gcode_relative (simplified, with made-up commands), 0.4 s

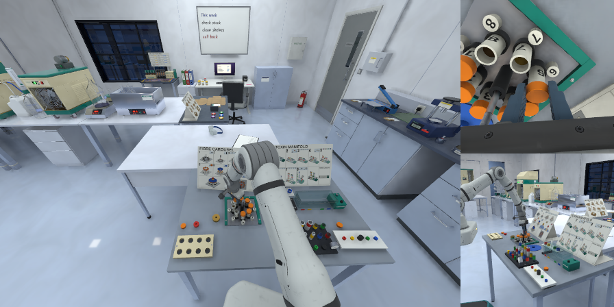R 571 304 72, 14 -8 -99, 45 89 -1, 28. Base. Camera 7 174 858, 77 22 -60, 28 -96 0

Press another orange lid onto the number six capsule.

G91 G1 X-0.7 Y-0.3 Z-10.8 A-4.5 B-9.4 C0.3 S16.0
